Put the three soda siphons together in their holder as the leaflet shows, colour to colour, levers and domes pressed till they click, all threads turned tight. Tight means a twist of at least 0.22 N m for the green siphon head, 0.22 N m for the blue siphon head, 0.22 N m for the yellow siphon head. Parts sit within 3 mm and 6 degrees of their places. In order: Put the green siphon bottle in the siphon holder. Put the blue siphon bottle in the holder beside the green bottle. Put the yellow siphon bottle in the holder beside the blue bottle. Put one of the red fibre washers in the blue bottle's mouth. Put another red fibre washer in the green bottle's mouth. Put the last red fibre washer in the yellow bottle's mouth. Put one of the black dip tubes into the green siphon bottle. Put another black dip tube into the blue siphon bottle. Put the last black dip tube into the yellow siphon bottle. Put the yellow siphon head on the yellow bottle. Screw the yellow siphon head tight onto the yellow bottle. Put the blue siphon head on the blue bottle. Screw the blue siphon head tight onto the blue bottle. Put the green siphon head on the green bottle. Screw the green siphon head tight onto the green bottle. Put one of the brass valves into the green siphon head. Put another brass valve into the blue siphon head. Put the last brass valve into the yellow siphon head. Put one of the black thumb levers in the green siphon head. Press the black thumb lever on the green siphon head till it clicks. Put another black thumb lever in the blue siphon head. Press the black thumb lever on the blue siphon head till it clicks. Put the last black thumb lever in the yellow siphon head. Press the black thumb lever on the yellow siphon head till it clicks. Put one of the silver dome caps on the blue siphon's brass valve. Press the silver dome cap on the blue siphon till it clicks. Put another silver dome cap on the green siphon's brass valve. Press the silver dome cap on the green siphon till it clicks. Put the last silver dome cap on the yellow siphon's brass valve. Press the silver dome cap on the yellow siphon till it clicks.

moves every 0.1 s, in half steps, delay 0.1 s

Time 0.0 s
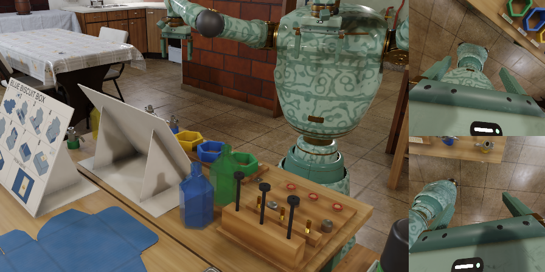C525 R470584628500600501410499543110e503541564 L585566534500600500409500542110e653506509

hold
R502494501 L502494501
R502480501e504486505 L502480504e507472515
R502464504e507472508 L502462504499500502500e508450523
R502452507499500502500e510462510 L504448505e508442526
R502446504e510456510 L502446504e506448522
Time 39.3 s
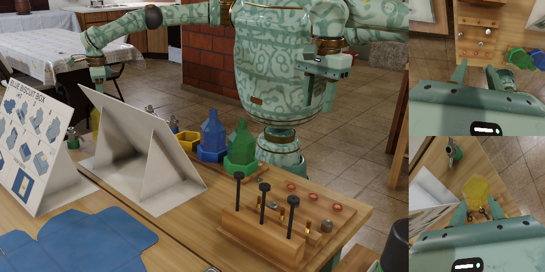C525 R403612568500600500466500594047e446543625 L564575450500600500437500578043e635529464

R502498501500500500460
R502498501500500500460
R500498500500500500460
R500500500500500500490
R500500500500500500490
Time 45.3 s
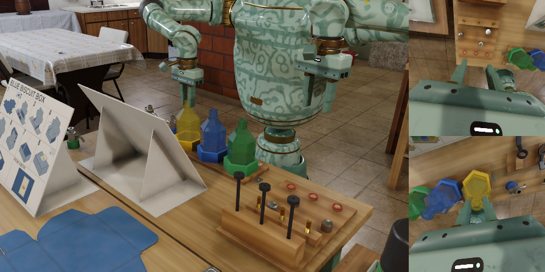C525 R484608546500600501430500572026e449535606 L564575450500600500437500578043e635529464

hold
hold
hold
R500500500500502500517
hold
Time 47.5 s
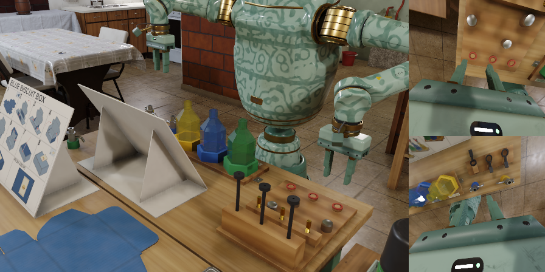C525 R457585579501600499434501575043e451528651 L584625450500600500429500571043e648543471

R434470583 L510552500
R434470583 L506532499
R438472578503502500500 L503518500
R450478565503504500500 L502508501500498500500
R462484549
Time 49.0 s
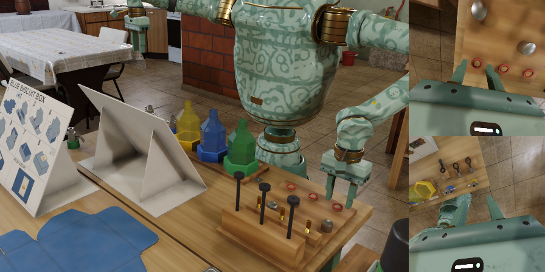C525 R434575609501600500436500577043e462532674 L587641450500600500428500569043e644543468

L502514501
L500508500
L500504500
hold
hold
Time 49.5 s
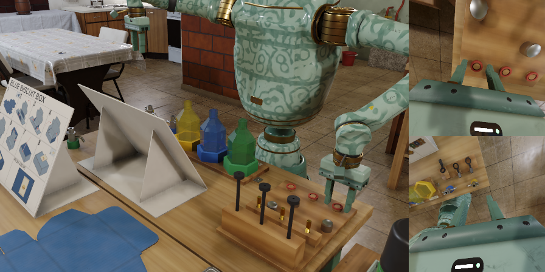C525 R434575609501600500436500577043e462532674 L587644450500600500428500570043e642543467

L502500501500500500460
L502500501500500500460
L500500500500500500461
hold
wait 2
L498476503
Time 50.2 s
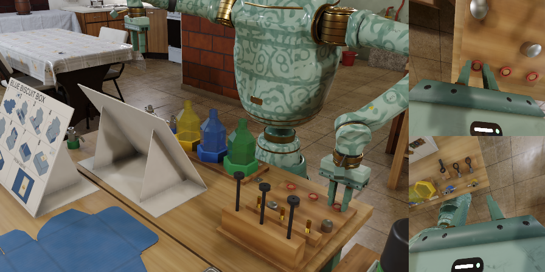C525 R434575609501600500436500577043e462532674 L587644450500600500428500570026e642543467

L494454508
L477442525
L454440543
L439442557
L430446565501500498500
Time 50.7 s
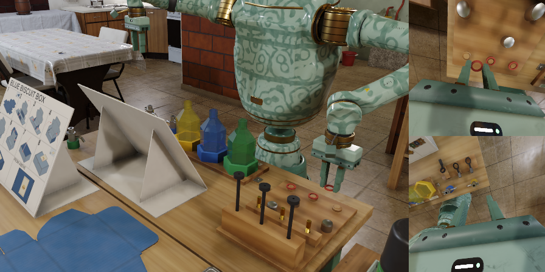C525 R434575609501600500436500577043e462532674 L580631457500600499428500569026e645543469

L429448567
L428448569
L429448567
L428448569
L429450567
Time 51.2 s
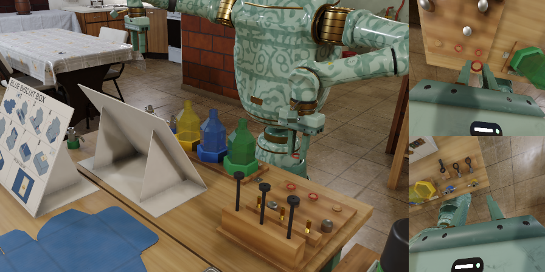C525 R434575609501600500436500577043e462532674 L561617475500600500428501569026e630540461

L429448567
L428448569
L428450569
L427456570
L424462571
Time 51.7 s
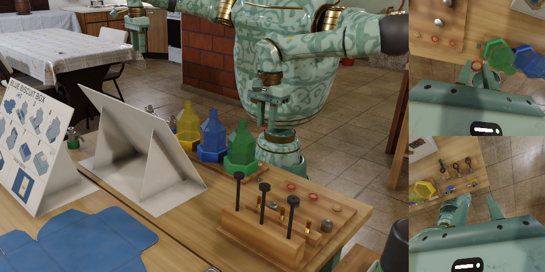C525 R434575609501600500436500577043e462532674 L541603493501600499428501569026e603532455

L423468572
L423472572
L420474573
L420476573
L425480569
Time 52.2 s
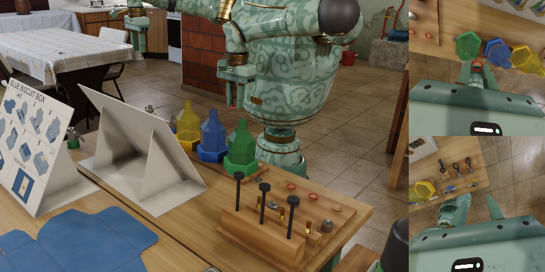C525 R434575609501600500436500577043e462532674 L522596510501600499428501569026e572523462

L434486560
L452504542
L471520526
L486524512
L495518504
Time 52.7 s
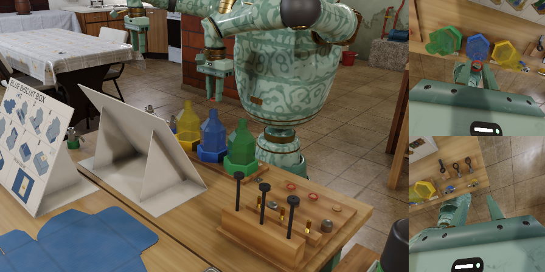C525 R434575609501600500436500577043e462532674 L506596525501600500428501569026e554521472

hold
L501502498
hold
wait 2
L500502500
L501506498
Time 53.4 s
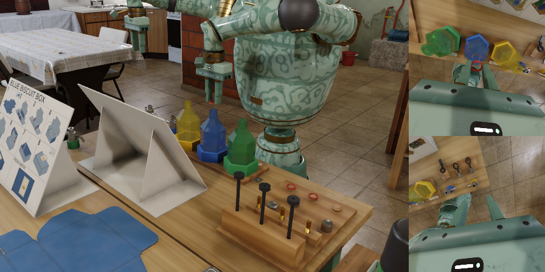C525 R434575609501600500436500577043e462532674 L506598525500600500428500569026e553523473

L501510498
L501510498
L501510498
L501510498
L502512501
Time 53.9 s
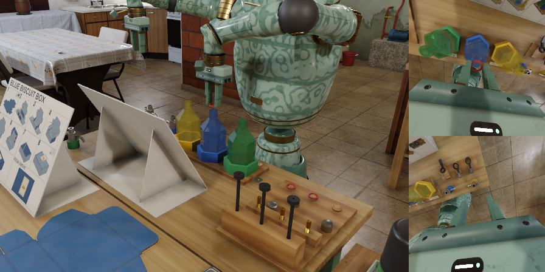C525 R434575609501600500436500577043e462532674 L506600524500600500428500569026e553524472

L502512501
L500508500
L500506500
L500506500
L502506501
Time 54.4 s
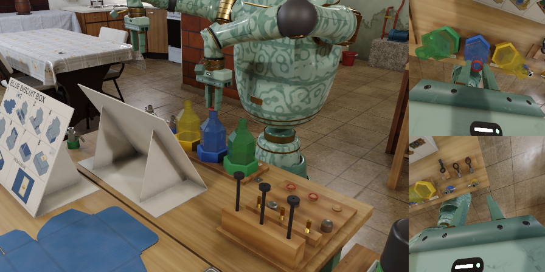C525 R434575609501600500436500577043e462532674 L506603524500600500428500569026e552526472

L502504501
L502508501
hold
L500498500
hold
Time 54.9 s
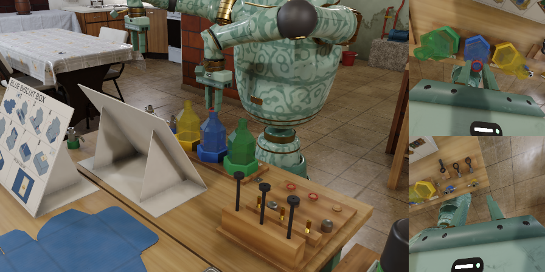C525 R434575609501600500436500577043e462532674 L506604524500600500428500569026e552527472

L502498501
hold
hold
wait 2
L501500498
hold
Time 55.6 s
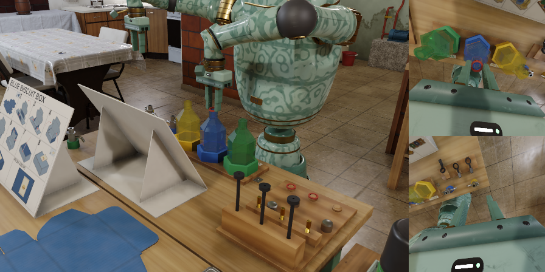C525 R434575609501600500436500577043e462532674 L506604524500600500428500569026e552527472

L501502498
L504502498
L504502501
L505502504
L502502504
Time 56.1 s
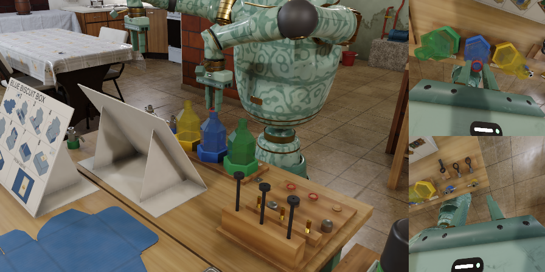C525 R434575609501600500436501577043e462532674 L506604524500600500428500569026e553527472

L499502504
L498502503
L496500499
L497500498
L499500494
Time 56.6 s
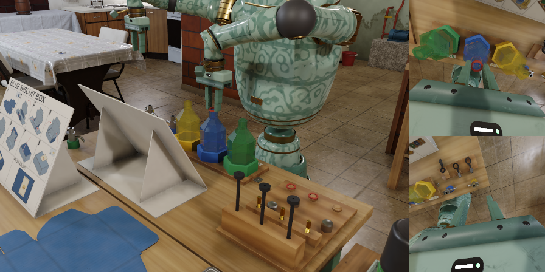C525 R434575609501600500436500577043e462532674 L506604525500600500428500569026e552527473

L502502494
L505502496
L506502499
L504500501
L503500502
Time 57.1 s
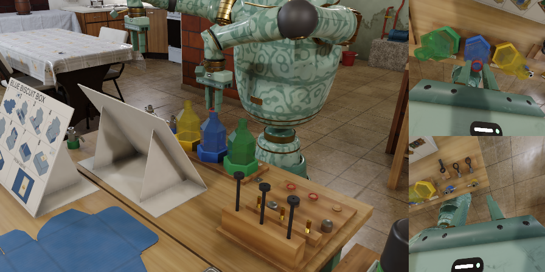C525 R434575609501600500436501577043e462532674 L506604524500600500428500569026e553527472

L500500503
L499502502
hold
hold
L500500500500498500516
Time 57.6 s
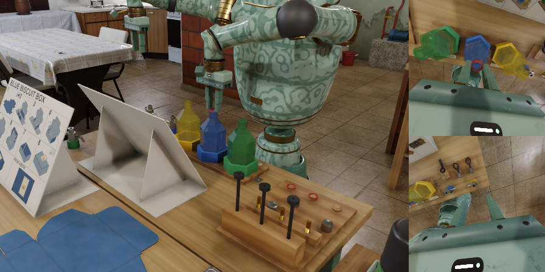C525 R434575609501600500436500577043e462532674 L506604524500600500428500569026e552527472

hold
L500500500500500500500
hold
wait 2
L505482496
L513466489
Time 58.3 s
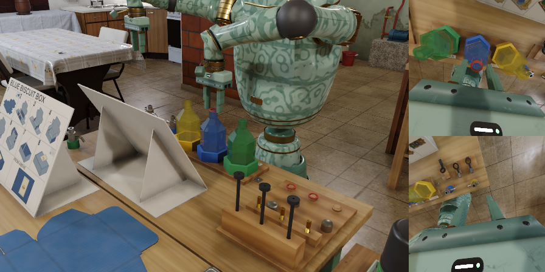C525 R434575609501600500436500577043e462532674 L506604524500600500428500569042e552527472

L530468475
L549480457
L565492441
L575502431
L580506427
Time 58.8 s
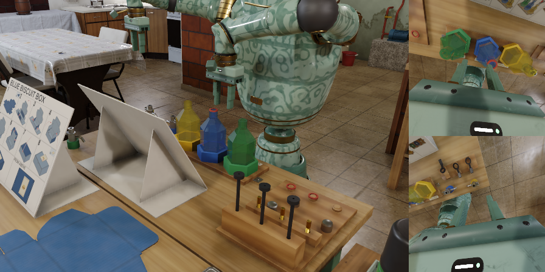C525 R434575609501600500436501577043e462532674 L516598515500600500428500569042e565523465

L579506429
L581508430
L579512429
L575526431
L570542435
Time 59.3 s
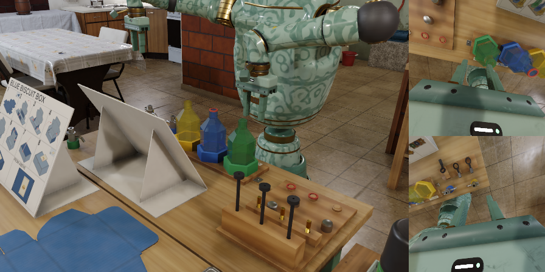C525 R434575609501600500436501577043e462532674 L537600496500600500428499569042e595527456

L568554438
L566558440
L565560441
L566560440
L565558441
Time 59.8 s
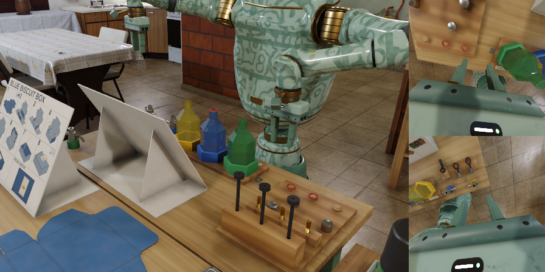C525 R434575609501600500436501577043e462532674 L555614480500600500428500569042e621538458

L562558442
L561560443
L555558451
L538552466
L519546481
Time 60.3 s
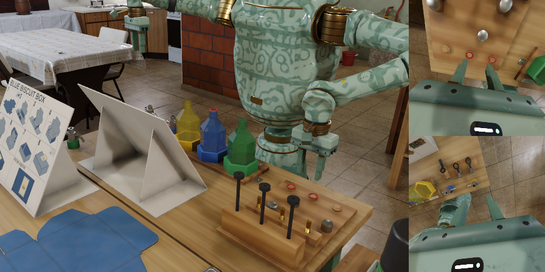C525 R434575609501600500436501577043e462532674 L572631465500600500428500569042e637543464

L508532493
L504518498
hold
hold
L499500502
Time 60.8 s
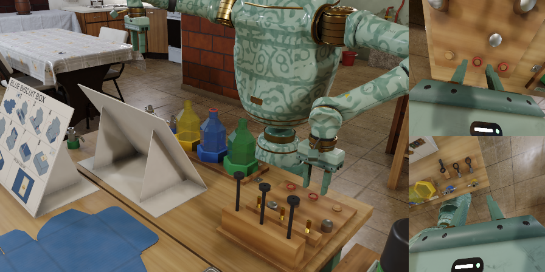C525 R434575609501600500436500577043e462532674 L575638462500600500428500569042e636544464

hold
hold
hold
L500508500
L499516502
L500520503
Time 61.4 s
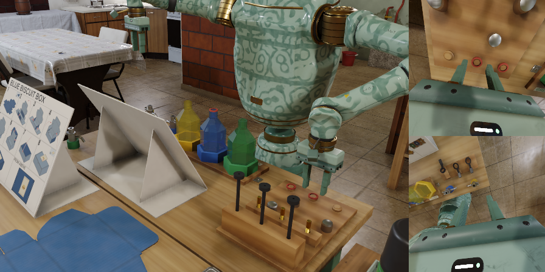C525 R434575609501600500436500577043e462532674 L574639462500600500428500569042e635544463

L500518500
L500514500
L500508500
L500504500
hold
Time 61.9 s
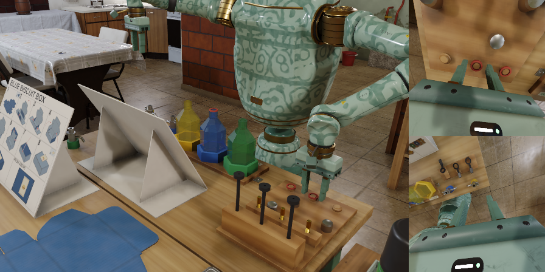C525 R434575609501600500436500577043e462532674 L574644462500600500428500569042e633545462

hold
L502500501500500500460
L502500501500500500460
L500500500500500500473
hold
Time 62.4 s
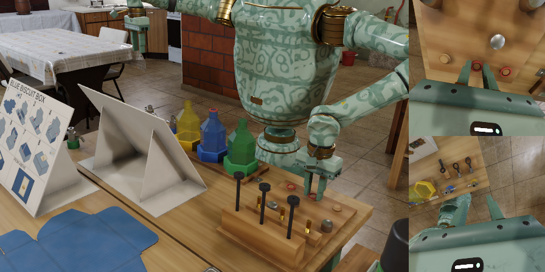C525 R434575609501600500436500577043e462532674 L574644462500600500428500569026e633546462

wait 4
L500478503
L495456506
L480440520
L461434536500500500500
L447432548
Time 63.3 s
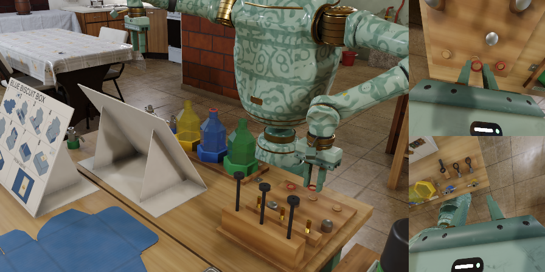C525 R434575609501600500436500577043e462532674 L573636464500600500428500569026e635544463

L440434555e454484479
L439436557e440480476
L439438557e433474476
L438440558502500501500e427470479
L438438558
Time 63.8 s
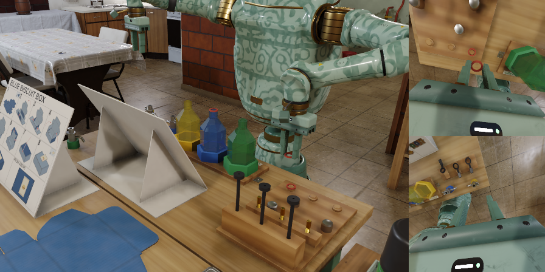C525 R434575609501600500436500577043e462532674 L557618478500600500428500569026e622539458

L439438557
L439438557
L440440558
L439442557
L445450552
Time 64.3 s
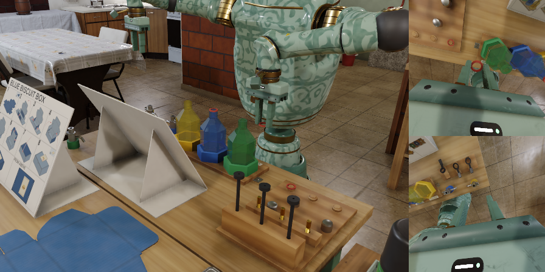C525 R434575609501600500436500577043e462532674 L540601494500600500427500569026e599529455

L457464543
L469488529
L480510517
L489518509
L498514503
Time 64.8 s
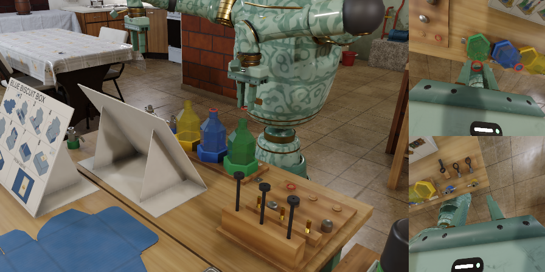C525 R434575609501600500436500577043e462532674 L529595503500600500428500569026e583522458

L502508501
hold
L500500500
hold
hold
hold
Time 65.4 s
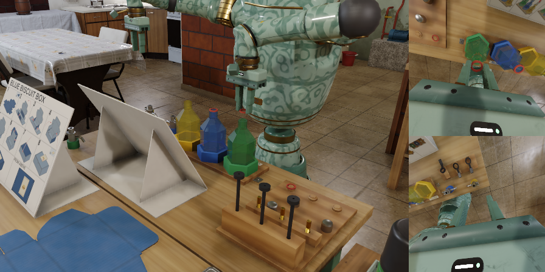C525 R434575609501600500436500577043e462532674 L528597504499600500428500569026e582524458

L500502500
L498506499
L498508499
L498508499
L498508499
L500508500
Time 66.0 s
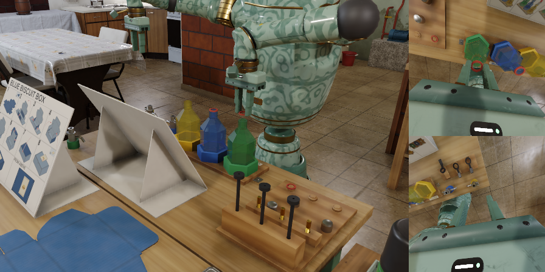C525 R434575609501600500436500577043e462532674 L528599504500600500428500569026e582525458

L500510500
L500510500
L502510501
L502508501
L500508500
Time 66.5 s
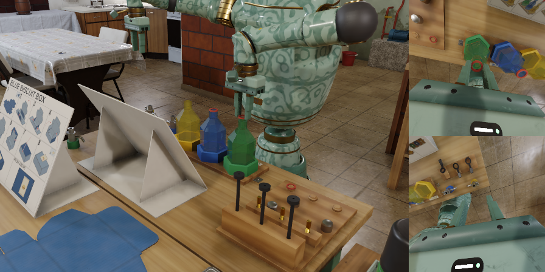C525 R434575609501600500436500577043e462532674 L528602504500600500428500569026e581527458

L500506500
L500506500
L502504501
L502504501
L502506501
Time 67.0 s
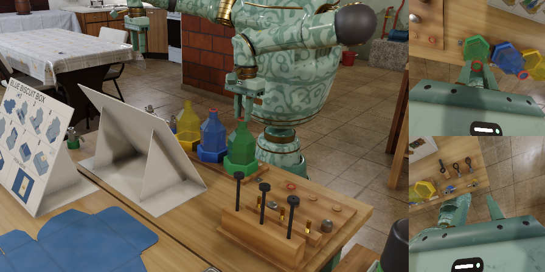C525 R434575609501600500436500577043e462532674 L527604504499600500428500569026e581528458

L500506500
hold
hold
hold
L500500500
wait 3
L500500500500500500516
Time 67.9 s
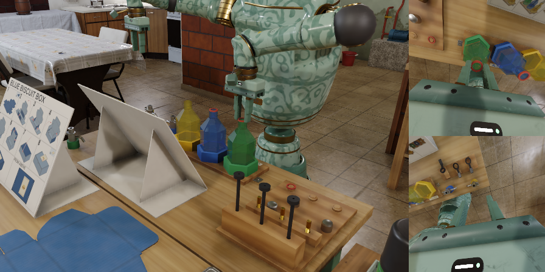C525 R434575609501600500436500577043e462532674 L527604504499600500428500569026e581528458

hold
hold
hold
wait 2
L505482496
L514468491
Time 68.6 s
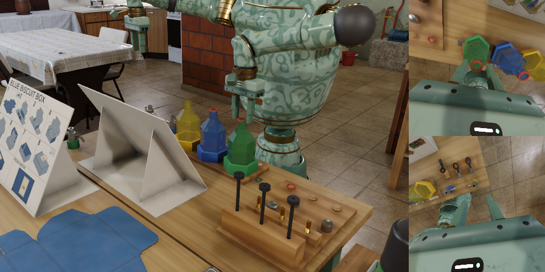C525 R434575609501600500436500577043e462532674 L527604504500600500428500569042e580528458

L532476476
L549496459
L562522446
L568546441
L566564444
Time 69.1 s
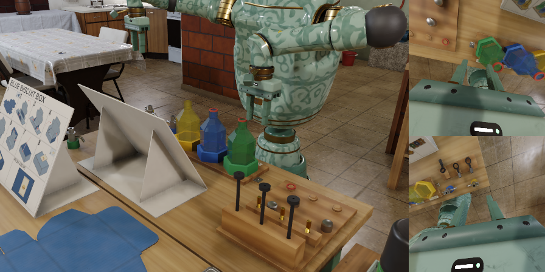C525 R434575609501600500436501577043e462532674 L539603494499600500428499569042e596528456

L561574448
L557576450498502499500
L558578451
L554576453
L551574458
